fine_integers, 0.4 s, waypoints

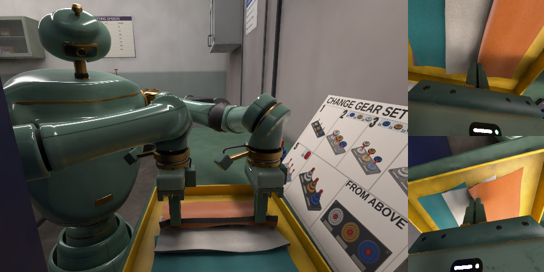R 523 3 37, 1 0 -100, -70 71 0, 2. L 649 127 37, -1 0 -100, -70 72 1, 2. Base. Camera 840 -252 322, -65 71 -26, 74 67 -1
52271,298,3711,-11894,29022,-37,225,64930,12722,3685,11841,-29059,-101,206,0,0,0

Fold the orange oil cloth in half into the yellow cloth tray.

53293,-821,3084,-11884,29013,-55,394,65915,11679,3063,11855,-29106,-88,0,2,18,-2
